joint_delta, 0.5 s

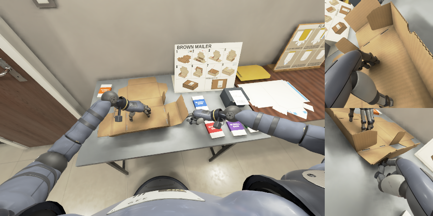R joints 33 67 -67 107 90 -26 -14, 429 -211 14, -11 30 -95, 77 62 11, 0, tips 33 78 95, 27 108 123, 5 40 64, -10 38 59, -22 37 54. L joints 33 27 -42 89 65 -70 -44, 510 83 16, 1 0 -100, -21 98 0, 88, tips 15 4 124, 21 -98 126, 4 -101 124, -12 -100 122, -27 -98 105. Torso joints 726. Base. Head -6 54. Camera 119 -8 628, 59 -6 -81, -11 -99 0

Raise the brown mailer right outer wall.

R556484484569366458684500t500500500i504504498m500500500r500500500l500500500 L503492485479484494502501t500500501i500499500m500500501r500500500l500498500 T499 B500500500 E501500
